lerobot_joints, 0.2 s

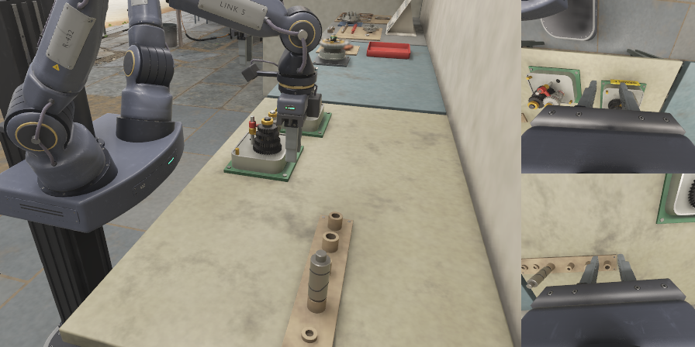R joints -28 42 -17 75 -8 70 16, 537 -91 1015, 0 0 -100, -4 100 0, 35. L joints -34 -17 -43 113 -32 78 -3, 285 375 1066, 0 0 -100, 1 100 0, 41. Torso joints 519. Base. Camera 679 -784 1358, -25 84 -49, 96 29 0
{"right_j1.pos": -28.5, "right_j2.pos": 41.7, "right_j3.pos": -16.7, "right_j4.pos": 74.7, "right_j5.pos": -8.5, "right_j6.pos": 70.5, "right_j7.pos": 16.0, "right_grip.pos": 32, "left_j1.pos": -33.6, "left_j2.pos": -16.8, "left_j3.pos": -43.3, "left_j4.pos": 113.2, "left_j5.pos": -31.9, "left_j6.pos": 77.9, "left_j7.pos": -2.6, "left_grip.pos": 38, "t1.pos": 518.5, "forward.pos": 0.0, "left.pos": 0.0, "turn_left.pos": 0.0}

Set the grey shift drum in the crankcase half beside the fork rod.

{"right_j1.pos": -22.1, "right_j2.pos": 41.6, "right_j3.pos": -17.2, "right_j4.pos": 70.9, "right_j5.pos": -9.1, "right_j6.pos": 72.0, "right_j7.pos": 8.8, "right_grip.pos": 32, "left_j1.pos": -33.6, "left_j2.pos": -16.8, "left_j3.pos": -43.3, "left_j4.pos": 113.2, "left_j5.pos": -31.9, "left_j6.pos": 77.9, "left_j7.pos": -2.6, "left_grip.pos": 38, "t1.pos": 518.5, "forward.pos": 0.0, "left.pos": 0.0, "turn_left.pos": 0.0}
